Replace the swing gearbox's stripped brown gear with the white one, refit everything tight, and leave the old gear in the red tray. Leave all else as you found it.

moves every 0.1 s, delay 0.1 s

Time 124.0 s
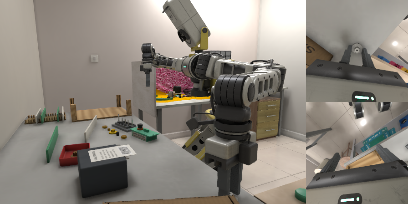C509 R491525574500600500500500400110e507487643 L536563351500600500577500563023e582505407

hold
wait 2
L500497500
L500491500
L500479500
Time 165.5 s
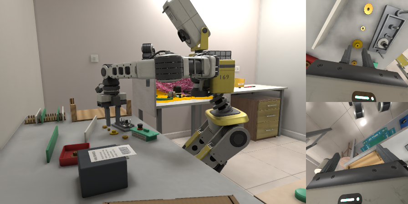C509 R491525574500600500500500400110e507487643 L456555465500600500581500559031e510497417

L501516502e497502502
L500519501
L500516500
L501510500
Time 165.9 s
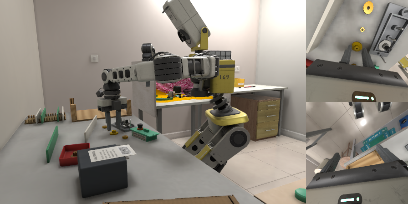C509 R491525574500600500500500400110e507487643 L456560465500600500581500558031e510498418

hold
hold
L500500500499501500478
hold
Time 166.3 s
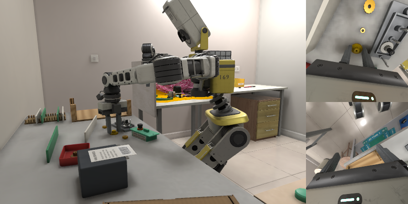C509 R491525574500600500500500400110e507487643 L456563465500600500581500558031e510499418

L500500500500500500500
hold
hold
L500500500500500500495
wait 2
L500496500
